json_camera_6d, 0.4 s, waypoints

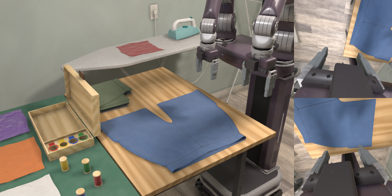R 280 -119 1424, 4 87 48, -51 -40 77, 94. L 395 -38 1085, 4 87 48, -51 -40 77, 94. Base. Camera 1615, -4 -88 -48
{"right": {"position": [0.280, -0.119, 1.424], "rotation": [-0.862, 0.279, -0.424, -0.505, -0.399, 0.765], "gripper": 0.094}, "left": {"position": [0.395, -0.038, 1.085], "rotation": [-0.862, 0.279, -0.424, -0.505, -0.398, 0.765], "gripper": 0.094}, "base": [0.000, 0.000, 0.000]}

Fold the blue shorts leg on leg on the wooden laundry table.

{"right": {"position": [0.281, -0.118, 1.436], "rotation": [-0.823, 0.307, -0.478, -0.566, -0.378, 0.732], "gripper": 0.094}, "left": {"position": [0.397, -0.032, 1.095], "rotation": [-0.895, 0.250, -0.369, -0.443, -0.418, 0.793], "gripper": 0.094}, "base": [0.000, 0.000, 0.000]}
